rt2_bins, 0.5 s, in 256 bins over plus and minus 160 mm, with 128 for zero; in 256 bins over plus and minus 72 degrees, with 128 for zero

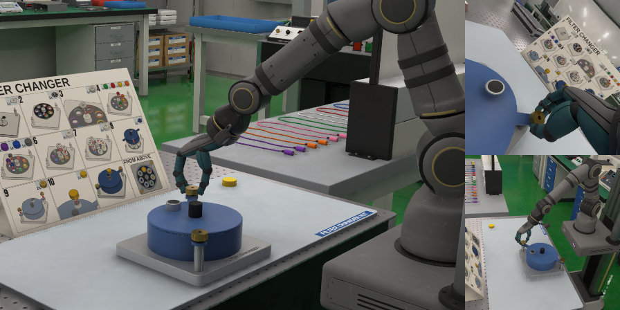R 499 132 100, -1 1 -100, 99 17 -1, 19, tips 11 23 104, 20 55 105, 4 54 105. Base. Camera -423 1173 537, 60 -76 -26, -77 -63 4

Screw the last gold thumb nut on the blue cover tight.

0 129 128 129 127 128 39 244 128 128 128 128 128 128 128 128 128 128 128 128
